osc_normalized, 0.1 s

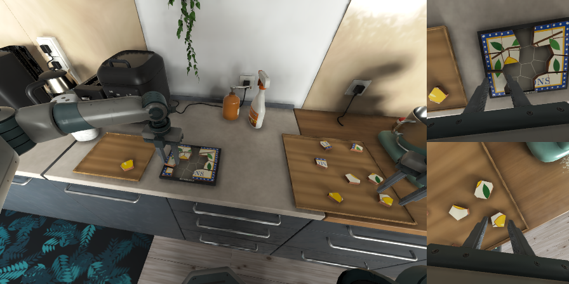R 332 -648 50, 0 0 -100, -80 -60 0, 51. L 565 121 49, 0 0 -100, -25 -97 0, 45. Base. Head -6 46. Camera 134 -11 588, 69 -7 -72, -10 -99 0

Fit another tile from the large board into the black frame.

[0.000, 0.000, -0.048, 0.000, 0.000, 0.000, 0.21, -0.003, 0.000, -0.022, 0.000, 0.000, 0.000, 0.46, 0.000, 0.000, 0.000, 0.000, 0.000]
